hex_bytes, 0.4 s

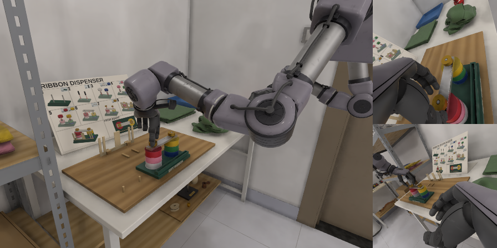R 322 262 912, -22 50 -84, -97 0 25, 29, tips 15 25 125, 22 69 126, 5 69 125, -13 70 122, -33 70 109. L -101 310 669, 0 100 0, 3 0 -100, 40, tips 15 -19 124, 23 -74 125, 5 -74 125, -11 -40 65, -27 -37 59. Base. Camera 437, 1 35 94, 100 -3 0

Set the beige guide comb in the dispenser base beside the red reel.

800800800800800800B1880080080080080080080080080080080080080080080061A6FB73684A8B95B5C4280277D8047F1886808800850800800800800800800800800800800
